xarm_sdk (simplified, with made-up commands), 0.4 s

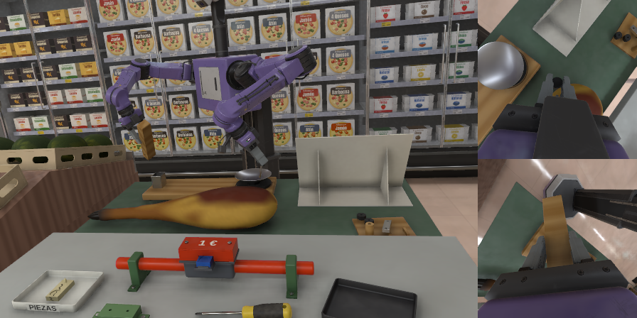R 465 -38 1024, -38 5 -92, -91 -18 36, 45. L 229 531 989, -52 13 -85, 24 97 0, 20. Base. Camera 931 1585 1383, -48 -83 -29, -85 52 -9
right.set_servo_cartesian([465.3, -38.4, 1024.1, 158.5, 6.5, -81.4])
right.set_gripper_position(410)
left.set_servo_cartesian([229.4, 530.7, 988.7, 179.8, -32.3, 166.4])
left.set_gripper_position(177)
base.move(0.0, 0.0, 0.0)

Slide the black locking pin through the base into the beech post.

right.set_servo_cartesian([475.1, 12.0, 1029.7, 163.3, 21.1, -68.4])
right.set_gripper_position(319)
left.set_servo_cartesian([255.4, 415.0, 986.8, 176.9, -26.5, 185.1])
left.set_gripper_position(1)
base.move(0.1, 0.0, 0.0)
